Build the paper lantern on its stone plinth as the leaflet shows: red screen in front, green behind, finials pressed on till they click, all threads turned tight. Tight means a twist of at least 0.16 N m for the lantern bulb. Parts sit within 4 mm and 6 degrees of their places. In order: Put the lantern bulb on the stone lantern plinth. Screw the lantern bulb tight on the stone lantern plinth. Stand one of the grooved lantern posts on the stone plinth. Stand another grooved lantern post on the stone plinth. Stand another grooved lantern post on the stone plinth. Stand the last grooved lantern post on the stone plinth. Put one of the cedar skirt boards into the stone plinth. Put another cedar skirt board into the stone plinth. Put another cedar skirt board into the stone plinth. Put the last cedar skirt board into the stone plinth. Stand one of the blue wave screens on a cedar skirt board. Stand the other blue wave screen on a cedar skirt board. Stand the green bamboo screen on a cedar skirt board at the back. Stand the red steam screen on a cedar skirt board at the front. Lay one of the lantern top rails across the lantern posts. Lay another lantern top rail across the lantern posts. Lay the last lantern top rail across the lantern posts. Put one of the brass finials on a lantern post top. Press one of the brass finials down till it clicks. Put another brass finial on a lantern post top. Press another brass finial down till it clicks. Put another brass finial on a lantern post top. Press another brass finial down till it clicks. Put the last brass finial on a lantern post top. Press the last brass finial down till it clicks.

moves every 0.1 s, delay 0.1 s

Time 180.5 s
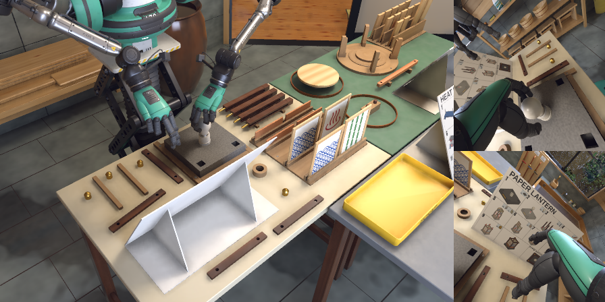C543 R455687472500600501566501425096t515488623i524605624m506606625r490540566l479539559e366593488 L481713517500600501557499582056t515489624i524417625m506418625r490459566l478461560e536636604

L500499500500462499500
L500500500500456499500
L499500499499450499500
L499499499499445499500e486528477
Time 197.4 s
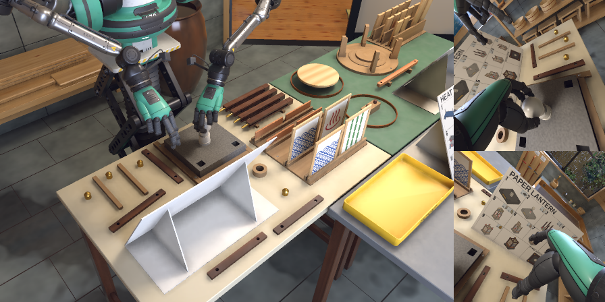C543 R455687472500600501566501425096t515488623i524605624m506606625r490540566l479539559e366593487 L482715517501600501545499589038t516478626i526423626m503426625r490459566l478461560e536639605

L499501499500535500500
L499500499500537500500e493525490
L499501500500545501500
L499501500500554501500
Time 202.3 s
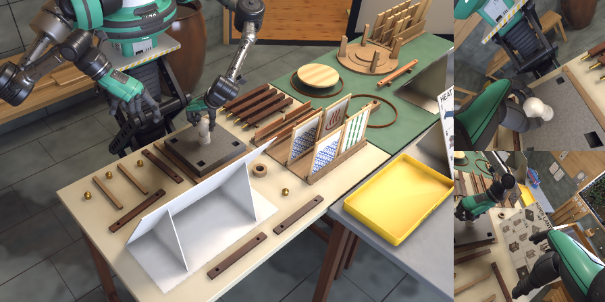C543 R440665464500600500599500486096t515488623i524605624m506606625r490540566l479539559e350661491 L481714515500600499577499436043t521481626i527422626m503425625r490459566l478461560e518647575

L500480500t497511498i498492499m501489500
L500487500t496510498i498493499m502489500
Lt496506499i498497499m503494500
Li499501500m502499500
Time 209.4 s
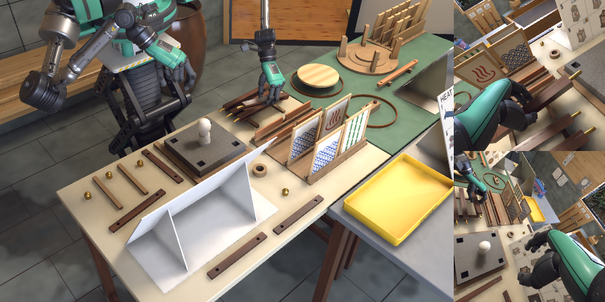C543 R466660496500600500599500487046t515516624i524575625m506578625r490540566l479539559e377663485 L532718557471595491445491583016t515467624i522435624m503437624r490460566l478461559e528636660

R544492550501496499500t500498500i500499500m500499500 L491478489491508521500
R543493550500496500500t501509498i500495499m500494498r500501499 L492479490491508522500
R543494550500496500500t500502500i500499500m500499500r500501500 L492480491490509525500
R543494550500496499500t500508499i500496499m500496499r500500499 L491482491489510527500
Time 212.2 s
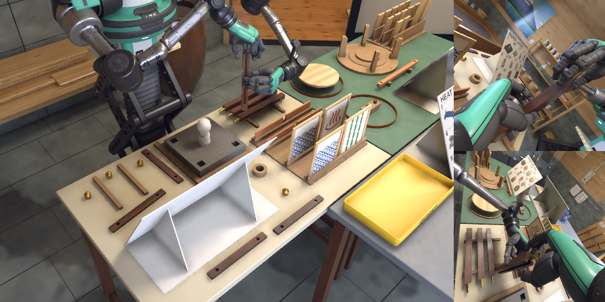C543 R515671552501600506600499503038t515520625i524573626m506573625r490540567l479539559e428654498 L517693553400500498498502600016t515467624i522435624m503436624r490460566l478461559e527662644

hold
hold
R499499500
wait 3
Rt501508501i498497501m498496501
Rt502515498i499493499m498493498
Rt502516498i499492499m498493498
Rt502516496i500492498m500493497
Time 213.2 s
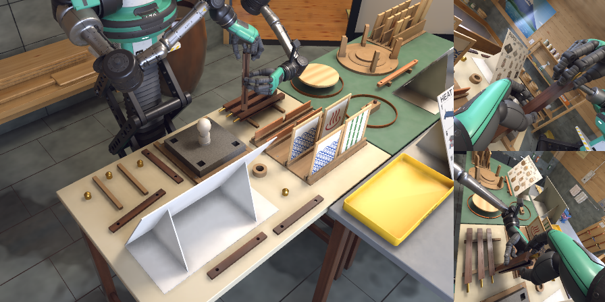C543 R515671552501600506600499503029t516527625i522571626m504570626r490540567l479539559e428654498 L517693553400500498498502600016t515467624i522435624m503436624r490460566l478461559e527662644

Rt502514496i500493498m500493497
Rt501514496i500493498
Rt500514495
Rt499515495
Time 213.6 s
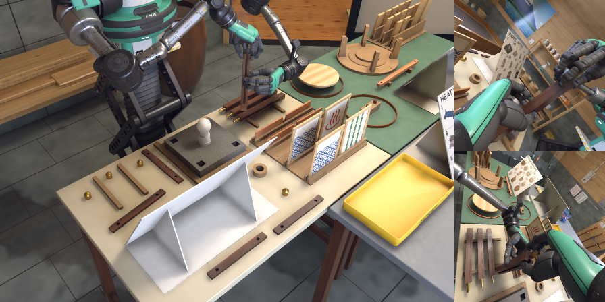C543 R515671552500600506600499503017t517535624i523566625m504566623r490540567l479539559e428654498 L517693553400499498498502600016t515467624i522435624m503436624r490460566l478461559e527662644

hold
Ri499493498
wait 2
Lt500492498i500504499m500504499
Lt499500500i500501500m500501500
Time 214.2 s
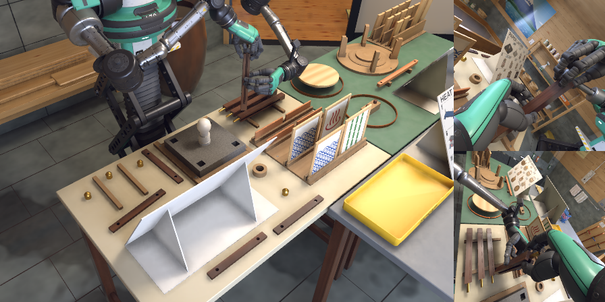C543 R515671552500600506600499503016t516535623i523566625m504566623r490540567l479539559e428654498 L517693553400499498498502600016t515467624i522435624m503436624r490460566l478461559e527662644

R499499500 Lt500501500i500499500m500499500
L501500500t500501500i500498500m500498500
L509500500t500501500i500497500m500497500e497507496
R500499500 L518500500t500501500e496512491
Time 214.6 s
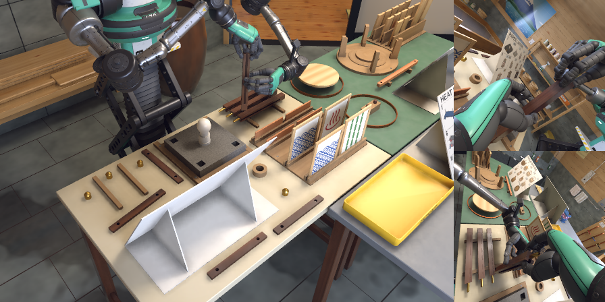C543 R514671552500600506600499503016t516535623i523566625m504566623r490540567l479539559e428654498 L517693553400500498498502600020t515469624i522433625m502435624r490460566l478461559e527662644

L528500501e497514485
R500500499500501500500 L532500501t500503500e498513481
R499500492500504500500 L524501500501499496500t500504500i501500500m502500500e499508489
R497499484499508500500 L512503499503497491500t500504500i501501501m503499501e499502502
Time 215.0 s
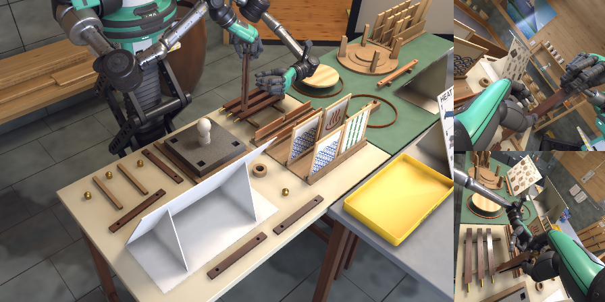C543 R514671551501600506600499502016t515535623i523566625m503567623r490540567l479539559e428654498 L529694553400500498498501600024t515471624i522432625m503433625r490460566l478461559e526667638

R494498475499516501500 L502507499507494484500i501500501e498496518
R493497469498523502500 L498511500509492478500e498488528
R492499464498528502500 L497514501510490473500m501500500
R491501461498530502500e494493493 L498516502511489471500
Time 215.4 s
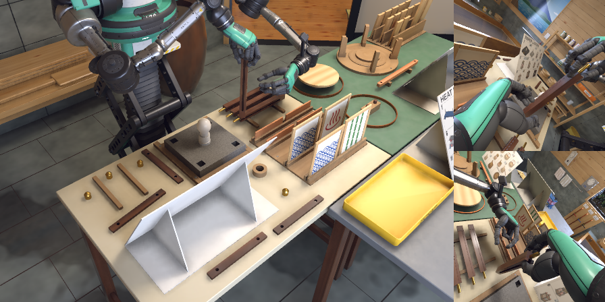C543 R512670540500600504597501476016t515535623i523566625m503567623r490540567l479539559e426653495 L530698553404526490488493599028t515474624i523432626m505432625r490460566l478461559e525666644

R490503458497530502500e492485489 L498518504511489471500
R490505458497529502500e493485490 L499518506512489471500
R490506463498525502500e495493494 L500519509512489471500
R491507471498520502500e496499497 L501518511511489472500
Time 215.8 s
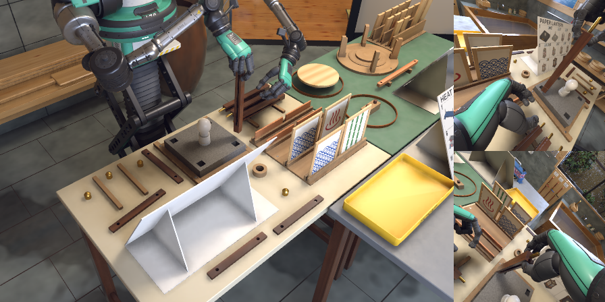C543 R508672523499600501578502437016t515535623i523566625m503567623r490540567l479539559e422649491 L530708554426565484467486593027t515474624i523432626m506432625r490460566l478461559e526652657

R495509482498514501500 L500517513510490474500
R498510492499508501500 L500515513509492476500
R499508498 L500514514508493479500
L500513514508493480500
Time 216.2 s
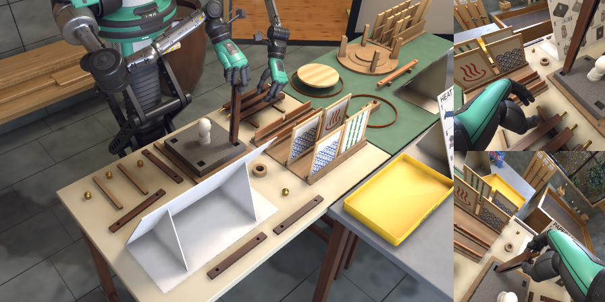C543 R506676516497600500566502425016t515535623i523566625m503567623r490540567l479539559e421649491 L532716560456589487450488586027t515474624i523432626m506432625r490460566l478461559e525639663

L498514516508493480500
L498514518507493480500
L497514519507493481500
L497512517506493482500
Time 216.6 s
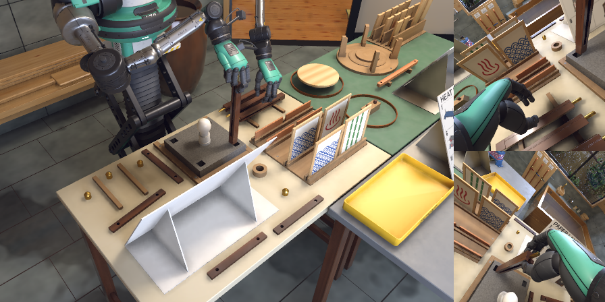C543 R506676516497600500566502425016t515535623i523566625m503567623r490540567l479539559e421650491 L532722567483598494439494579027t515474624i523432626m506432625r490460566l478461559e524635666

L498511511504495487500
L499510505503497493500
L499506502502499497500
hold
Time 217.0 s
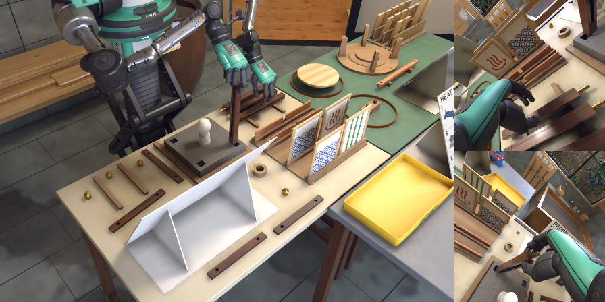C543 R506676516497600500566502425016t515535623i523566625m503567623r490540567l479539559e421650491 L531727571499600500434500575027t515474624i523432626m506432625r490460566l478461559e524639666

L500500500
hold
hold
R500502500500503498500
R499504500501505496500
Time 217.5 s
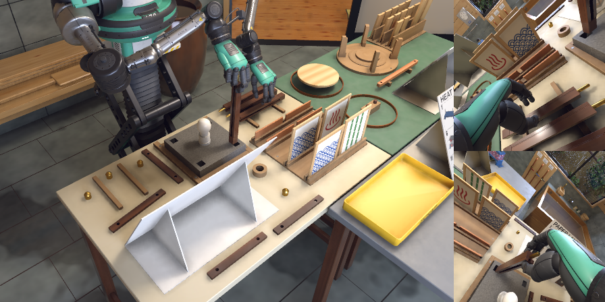C543 R506677516498600500565501424016t515535623i523566625m503567623r490540567l479539559e421650491 L531727571500600500434500575027t515474624i523432626m506432625r490460566l478461559e524639666

R499504500501504496500
R499501500
hold
hold
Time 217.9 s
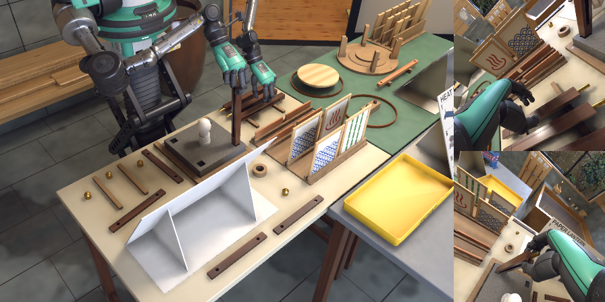C543 R506678516501600501562500422016t515535623i523566625m503567623r490540567l479539559e420651491 L531727571500600500434500575027t515474624i523432626m506432625r490460566l478461559e524639666

R500500500
R500502500
R500503500500501500500
R499504499
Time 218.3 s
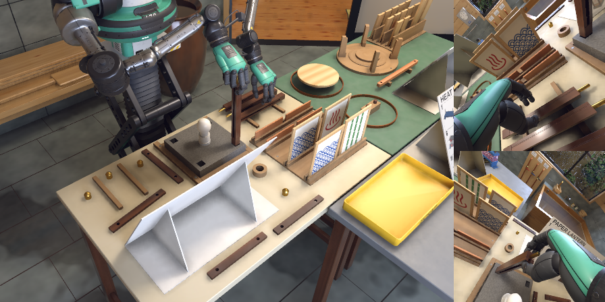C543 R506678516501600501562500422016t515535623i523566625m503567623r490540567l479539559e420651491 L531727571500600500434500575027t515474624i523432626m506432625r490460566l478461559e524639666

R499505500
R500506500
R500505500
R500505500
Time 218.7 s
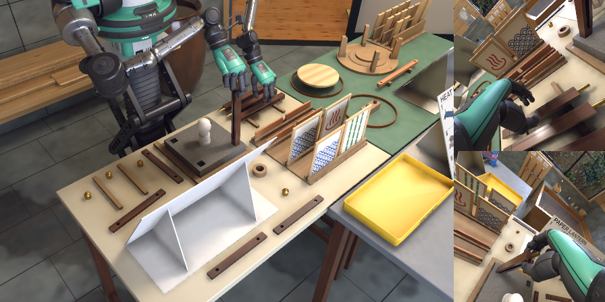C543 R506681516501600501561500421016t515535623i523566625m503567623r490540567l479539559e419652491 L531727571500600500434500575027t515474624i523432626m506432625r490460566l478461559e524639666

R500505500
R500505500
R499505500
R499505500
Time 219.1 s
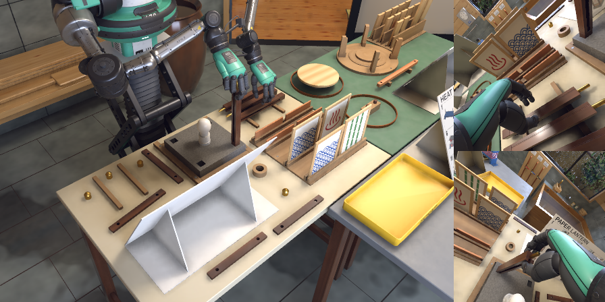C543 R506683516501600501561500421016t515535623i523566625m503567623r490540567l479539559e419654491 L531727571500600500434500575027t515474624i523432626m506432625r490460566l478461559e524639666

R500505500
R500505500
R500505500
R500505500
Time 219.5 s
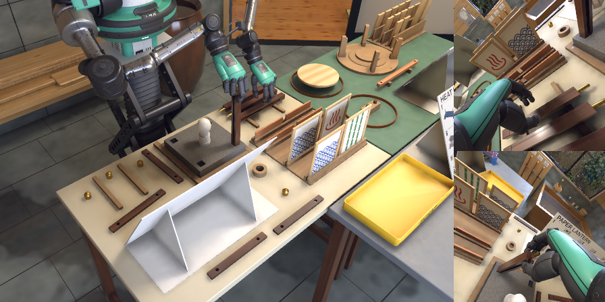C543 R506685516501600501561500421016t515535623i523566625m503567623r490540567l479539559e418655491 L531727571500600500434500575027t515474624i523432626m506432625r490460566l478461559e524639666

R500505500
R499505501
R499506501
R500499499
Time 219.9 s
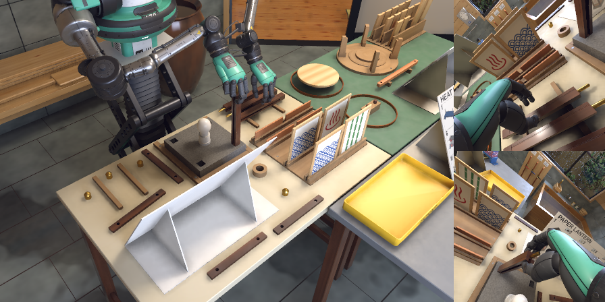C543 R506687516502600501561499421016t515535623i523566625m503566623r490540567l479539559e418655491 L531727572500600500434500575027t515474624i523432626m506432625r490460566l478461559e524639666

R500499499
hold
hold
hold
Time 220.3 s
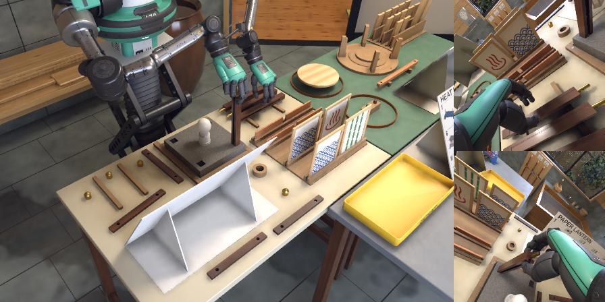C543 R506686516501600501561500421016t515535623i523566625m503567623r490540567l479539559e418655491 L531727571499600500434500575027t515474624i523432626m506432625r490460566l478461559e524639666

hold
L500506500
L499512501500501500500
L499517501
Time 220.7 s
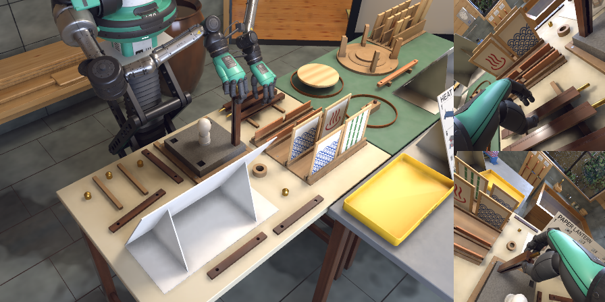C543 R506686516501600501561500421016t515535623i523566625m503567623r490540567l479539559e418655491 L531729571500600500434500575027t515474624i523432626m506432625r490460566l478461559e524639665

L499518500
L500518500
L499514500
L500508500
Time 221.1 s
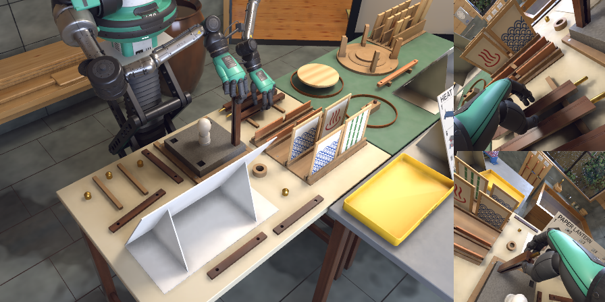C543 R506686516501600501561500421016t515535623i523566625m503567623r490540567l479539559e418655491 L531736572499600500435500576027t515474624i523432626m506432625r490460566l478461559e523645665

hold
L500500501
hold
hold
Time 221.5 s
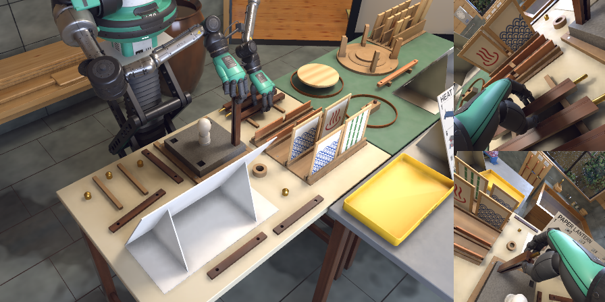C543 R506686516501600501561500421016t515535623i523566625m503567623r490540567l479539559e418655491 L531737572500600500435500576027t515474624i523432626m506432625r490460566l478461559e523646664

Lt501493500i498503500m498504500
Lt502487498i499507498m498507497
Lt502485497i499507498m498507497
Lt502484495i500507498m499507497
Lt501484495i500507498m500507497
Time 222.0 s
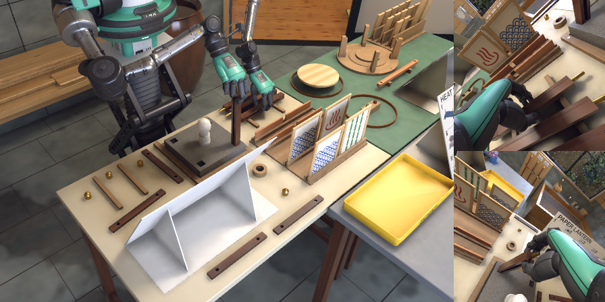C543 R506686516501600501561500421016t515535623i523566625m503567623r490540567l479539559e418655491 L531737572500600500435500576017t516468624i522435625m504436624r490460566l478461559e523646664

hold
hold
hold
hold
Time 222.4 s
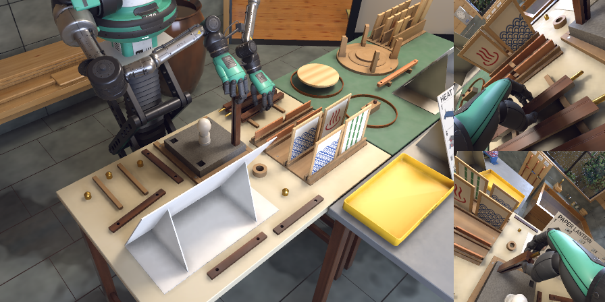C543 R506686516501600501561500421016t515535623i523566625m503567623r490540567l479539559e418655491 L531737572500600500435500576017t516467624i523435625m504436624r490460566l478461559e523646664

Rt500507498i500497499m500497499 L500491500
Rt500499500i500499500m500499500 L500482499
Ri500501500m500501500 L499479496
R499499500t500499500i500502500m500502500 L498482492
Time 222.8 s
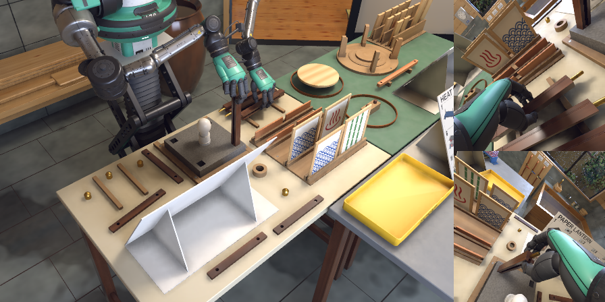C543 R506686516501600501561500421019t515533624i523567625m503567623r490540567l479539559e418655491 L531732571500600500435500576017t516467624i523435625m504436624r490460566l478461559e523642665

R499491500t500499500i500503500m500503500 L496485485497497500500
R500481500t500498500i500503500m500503500 L494487480493494500500
R501473500t500489500i500506500m501506501 L492486479486489499500
R501469501i500504500m502505501 L492484481480485499500
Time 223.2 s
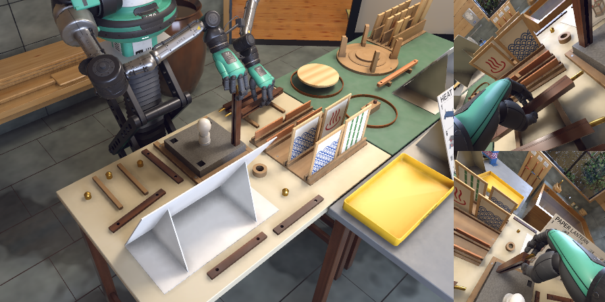C543 R506681516501600501561500421023t515532624i523570625m503570624r490540567l479539559e419654491 L529727565500600493430505571016t516467624i523435625m504436624r490460566l478461559e523645664

R505471504500498500500t500491500i500502500m502503501e510479499 L491482483477482499500
R510476509500496501500t500495501m502499501e512471499 L491482485476480499500
R518474517500494501500e519460503 L491482487474480498500
R524468525500491500500e521455507 L491482489474480498500
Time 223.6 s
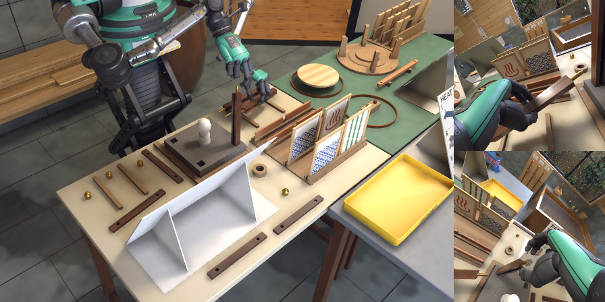C543 R509670518500600501564500423037t515521624i523573625m506574625r490540567l479539559e423646491 L526719557508592461415526545016t516467624i523435625m504436624r490460566l478461559e522650664

R525464533499488500500e525462515 L492482491474480499500
R521464539499486501500e525474520 L492482491474479499500
R516470541500486501500e521483520 L492483492474479499500
R513476539500488500500m500501500e518481519 L493483493474479498500
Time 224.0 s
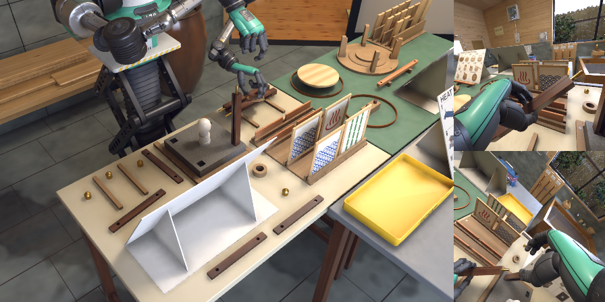C543 R519656533499600500577500436038t515520625i523573625m506573625r490540567l479539559e433630497 L523711552525571435407537505016t516467624i523435625m504436624r490460566l478461559e515664663

R510481530500492500500e512476515 L493483493474479498500
R508487520e507478511 L493485494474479498500
R504492510e503487506 L495483494474480498500
Re500497501 L495484494474480498500
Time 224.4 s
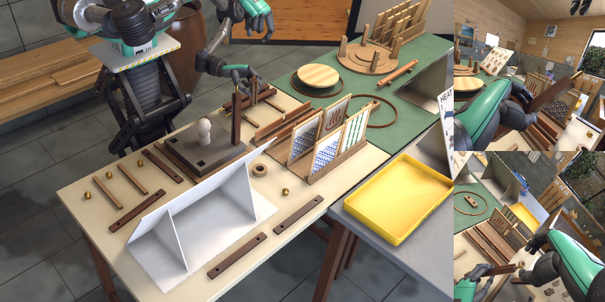C543 R523649544499600499583501444038t515520625i523573625m506574625r490540567l479539559e439621504 L521703549549543424413534463016t516467624i523435625m504436624r490460566l478461559e503681657

L496483493474479499500e465531469
R500500499 L497484493474479499500e454531468
L499484494476481499500e453525469
L499485495479483499500e459519470
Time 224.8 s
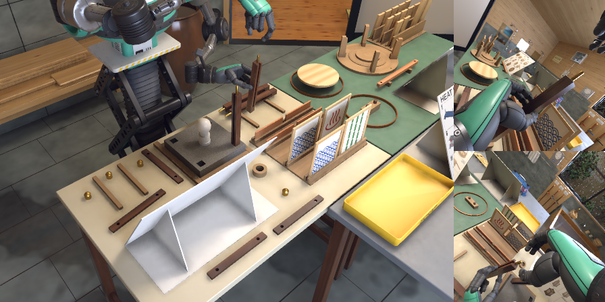C543 R523649544499600500582501443038t515520625i523573625m506574625r490540567l479539559e439620504 L521695546572514431430514430016t516467624i523435625m504436624r490460566l478461559e488695645

L501486495484488499500e469512475
L502489496490492499500e481507482
L501493498
L500497499498499500500
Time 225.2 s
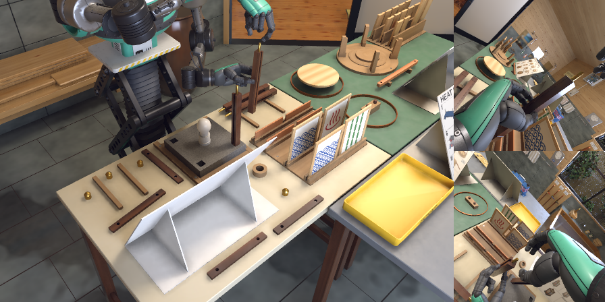C543 R523649544499600500582501443038t515520625i523573625m506574625r490540567l479539559e439620504 L522688545582500443443499418016t516467624i523435625m504436624r490460566l478461559e474701633

hold
L500500500500500500500
R500501500500499500500
R502506502499499501500e501495502
R504512505498499503500e502490505
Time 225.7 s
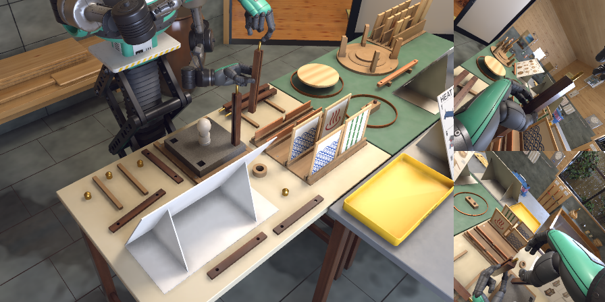C543 R523649544499600500583501444038t515520625i523573625m506574625r490540567l479539559e439620504 L522688545582499443443499418016t516467624i523435625m504436624r490460566l478461559e474701633

R505519507498499504500e503490507
R504523506498498503500e504492507
R502525503499499502500e501493503
R499525500e499495500
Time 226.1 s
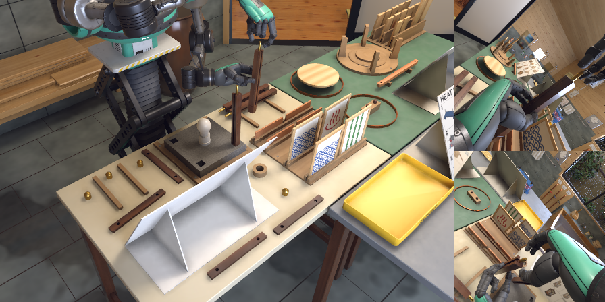C543 R525656546494600497584503445038t515520625i523573625m506574625r490540567l479539559e441616507 L522688545582499443443499418016t516467624i523435625m504436624r490460566l478461559e474701633

R498522499e498498498
R499516499e499502498
R499510500
R500503500
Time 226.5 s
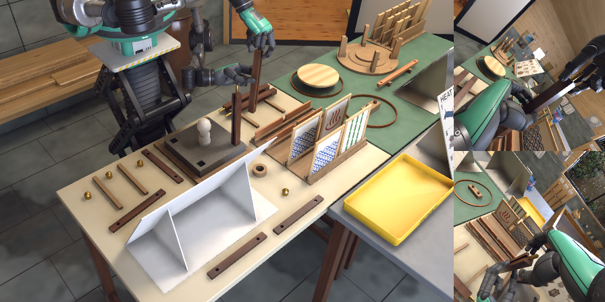C543 R524665546494600497584504445038t515520625i523573625m506574625r490540567l479539559e440616507 L522688545582499443443499418016t516467624i523435625m504436624r490460566l478461559e474701633

R500500500
hold
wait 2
Rt500508501i499497501m498496501
Rt501516498i499493499m498493498
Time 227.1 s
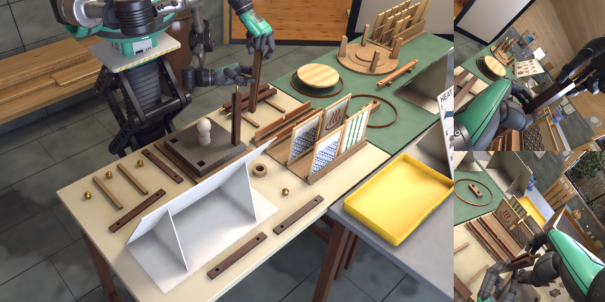C543 R524666546494600497584504445038t515520625i523573625m506574625r490540567l479539559e440616506 L522688545582499443443499418016t516467624i523435625m504436624r490460566l478461559e474701633

Rt502516498i500493499m498493498
Rt502516496i500493498m499493497
Rt502515496i500493498m500493497
Rt502515496
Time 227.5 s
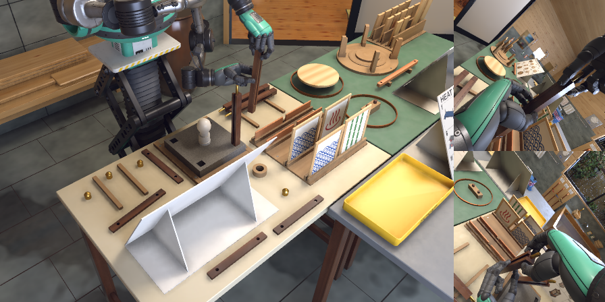C543 R524666546494600497584504445018t516534624i523567624m504567624r490540567l479539559e440616506 L522688545582499443443499418016t516467624i523435625m504436624r490460566l478461559e474701633

Rt501515495m500493497
Rt500516495i499493498
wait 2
Lt500492498i500504499m500503499
Lt501500500i500500501m500501500
Lt500501500i500499500m500499500
L498500501t500502500i500498500m500498500
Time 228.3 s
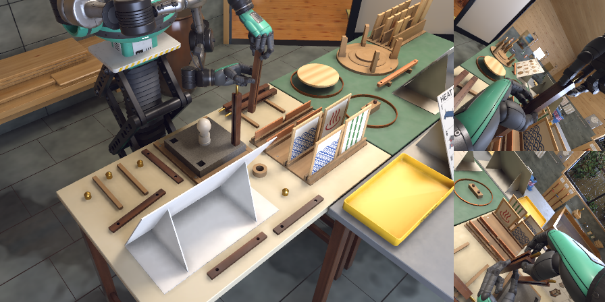C543 R524666546493600497584504445017t516535624i523567624m503567623r490540567l479539559e440616506 L522688545582500443443499418018t516468624i523435625m504436624r490460566l478461559e474701633

L491500506t500502500i500498500m500498500
R499500499 L483500512i500498500m500498500e485499512
R499500491 L476499518e476498518
R498500480500499500500 L473499519501501500500t499503500m501499500e480497520
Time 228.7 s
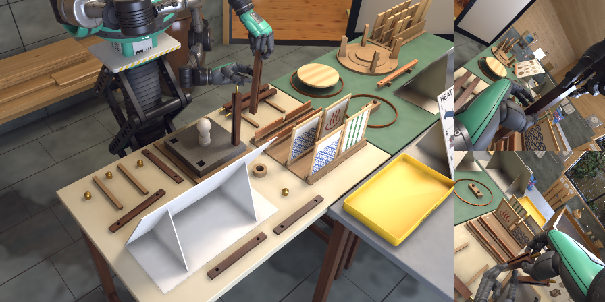C543 R524667546493600497584504445017t516535624i523567624m503567623r490540567l479539559e440616506 L519689547582500443443499418023t516470624i523433625m504434624r490460566l478461559e471701636

R498501464500495500500 L484500514505504500500t499504500m502500501
R498502452500491500500 L499503507509508500500i501500500m502499501
R497502445501487500500 L511507504516513500500
R495501444501482500500 L515511505522517501500
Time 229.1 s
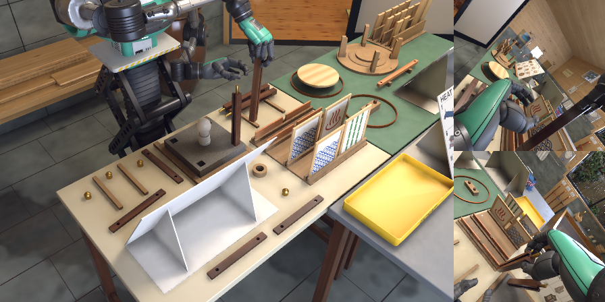C543 R523667533494600496587504451017t516535624i523567624m503567623r490540567l479539559e434618498 L512689553578504438438504422027t516474624i523432625m505433625r490460566l478461559e468699645

R491501448501478499500 L514515507526520501500
R487500454501475499500e463509475 L510518509527521501500
R481501460501473499500 L506520509527521501500
R476501465502472499500 L504522509527521501500
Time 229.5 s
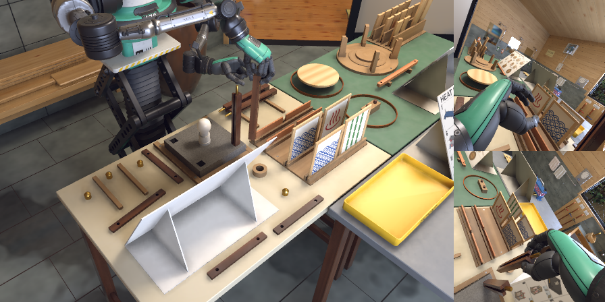C543 R520668511495600496598504480017t516535624i523567624m503567623r490540567l479539559e419623486 L517696555559530425419527447028t515475624i524432625m506432625r490460566l478461559e480689661

R469502471502472500500 L502523509527521501500
R464502476501472500500 L501522510527521502500e542457519
R459503481501473499500 L500522512527521502500
R455504484501474500500 L499522513527521501500
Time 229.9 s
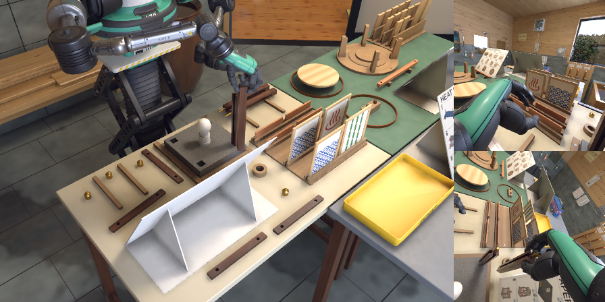C543 R508669498498600497598503520017t516535624i523567624m503567623r490540567l479539559e403628479 L517707559535560428408538488028t515475624i524432625m506432625r490460566l478461559e496673672

R451506487501475500500 L499521513527521501500
R450507489501477500500e462508496 L501519514527521502500
R456509492501481501500 L502518515527521502500
R465510494501485501500 L505516517527521502500
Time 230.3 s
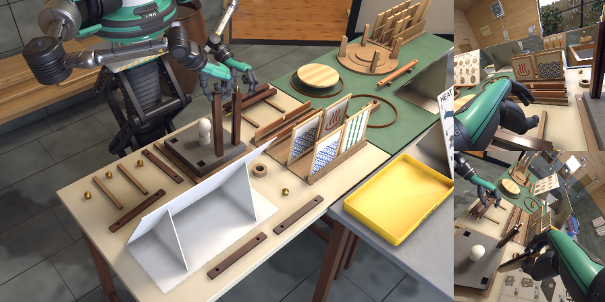C543 R489671492501600498585500552017t516535624i523567624m503567623r490540567l479539559e386633476 L516718565514585450411533531028t515475624i524432625m506432625r490460566l478461559e512654673

R479512497501491501500 L510512518527521502500
R490512499501495501500 L514509519526520501500
R497509501 L515506518522517501500
L516504515516512501500e507474492
